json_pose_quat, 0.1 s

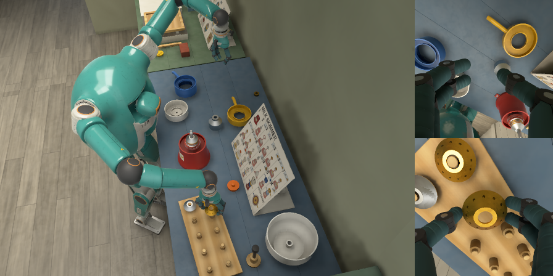R 540 -238 74, 1 1 -100, 99 13 1, 53, tips 0 -36 145, 12 34 147, -12 35 147. L 332 422 324, 0 1 -100, 91 -42 0, 33, tips 0 26 145, 12 -25 146, -12 -24 146. Base. Camera 862 -899 1470, -27 57 -78, 92 39 -4
{"right": {"position": [0.540, -0.238, 0.074], "rotation": [0.002, 0.660, 0.751, 0.006], "gripper": 0.053, "thumb": [0.000, -0.036, 0.145], "index": [0.012, 0.034, 0.147], "middle": [-0.012, 0.035, 0.147]}, "left": {"position": [0.332, 0.422, 0.324], "rotation": [0.003, -0.844, -0.537, -0.002], "gripper": 0.033, "thumb": [0.000, 0.026, 0.145], "index": [0.012, -0.025, 0.146], "middle": [-0.012, -0.024, 0.146]}, "base": [0.000, 0.000, 0.000]}

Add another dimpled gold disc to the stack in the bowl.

{"right": {"position": [0.522, -0.214, 0.112], "rotation": [-0.001, 0.694, 0.720, 0.003], "gripper": 0.050, "thumb": [0.000, -0.034, 0.145], "index": [0.012, 0.033, 0.147], "middle": [-0.012, 0.033, 0.147]}, "left": {"thumb": [0.000, 0.025, 0.145], "middle": [-0.012, -0.025, 0.146]}}
